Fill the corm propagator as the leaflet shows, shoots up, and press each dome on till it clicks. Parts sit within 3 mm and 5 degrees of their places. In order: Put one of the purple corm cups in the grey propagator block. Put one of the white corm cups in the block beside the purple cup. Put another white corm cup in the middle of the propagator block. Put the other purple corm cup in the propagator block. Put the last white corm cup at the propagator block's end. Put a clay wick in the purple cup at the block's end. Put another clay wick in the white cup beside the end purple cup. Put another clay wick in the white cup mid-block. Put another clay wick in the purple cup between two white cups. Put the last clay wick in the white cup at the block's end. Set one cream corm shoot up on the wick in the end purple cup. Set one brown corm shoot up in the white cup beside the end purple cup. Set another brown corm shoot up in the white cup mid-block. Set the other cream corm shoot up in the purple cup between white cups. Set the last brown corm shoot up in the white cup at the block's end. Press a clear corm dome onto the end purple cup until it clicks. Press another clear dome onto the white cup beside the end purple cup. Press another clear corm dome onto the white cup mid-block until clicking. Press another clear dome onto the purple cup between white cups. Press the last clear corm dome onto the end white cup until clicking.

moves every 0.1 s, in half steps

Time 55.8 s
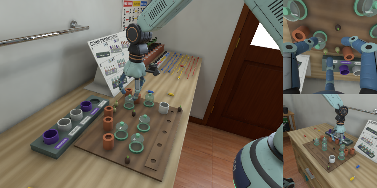C530 R505595414498600501433499426057t500463646i532518646m468518646e554477370

R603500516500492500500
R603500516500494500500
R605500516500492500500
R599502515500492500500
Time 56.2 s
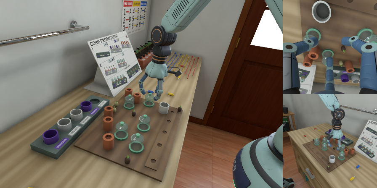C530 R527595418496600501437498422057t500463646i532518646m468518646e565469371

R587506513500494498500
R571510511500494498500
R545514507
R526518502
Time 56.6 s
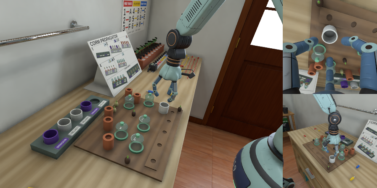C530 R540597419496600501440499420057t500463646i532518646m468518646e571467373

R508512501
R502504500
hold
hold
R500512500
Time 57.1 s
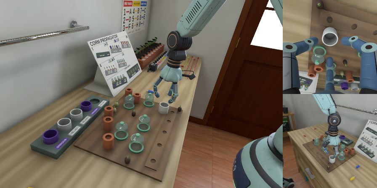C530 R541598420497600501440499420057t500463646i532518646m468518646e571467374

R500526498
R500538498
R500540500
R500538500
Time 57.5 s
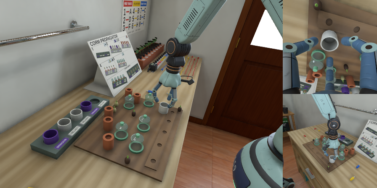C530 R541606419497600501440499420057t500463646i532518646m468518646e568471378

R500532500
R500524500
R500516498
R500508498
